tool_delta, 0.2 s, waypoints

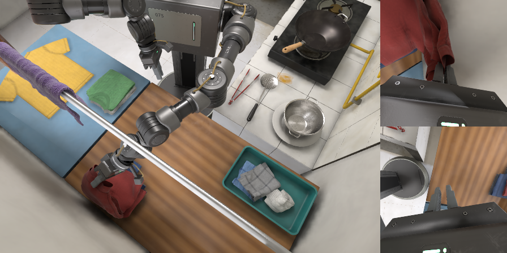R -133 790 554, 19 94 -28, -13 -26 -96, 14. L -321 774 113, -73 52 -45, -33 -84 -43, 5. Base. Camera 1751, -1 93 38, 100 1 0

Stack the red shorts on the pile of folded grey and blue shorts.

R500500500 L498477503500501499496 B500500500
